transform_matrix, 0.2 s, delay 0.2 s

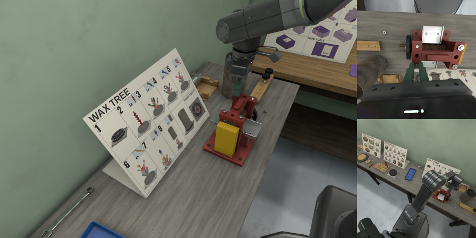R 496 -235 180, 0 0 -100, -12 99 0, 12. Camera 327 355 626, 42 -59 -69, -84 -54 -5
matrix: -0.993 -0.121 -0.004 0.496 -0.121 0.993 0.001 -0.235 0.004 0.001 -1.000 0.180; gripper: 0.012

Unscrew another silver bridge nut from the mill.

matrix: -0.489 -0.872 -0.005 0.496 -0.872 0.489 -0.002 -0.235 0.004 0.004 -1.000 0.180; gripper: 0.006
